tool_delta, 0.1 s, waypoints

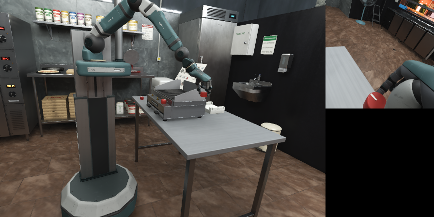R 235 177 940, 19 95 24, 79 0 -62, 18, tips 15 25 124, 14 70 125, 6 45 63. Base. Camera 1205, 2 29 96, 100 -6 0

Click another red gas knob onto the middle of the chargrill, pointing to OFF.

R500500499500500500485t502528491i505471490m500500500 B404503465
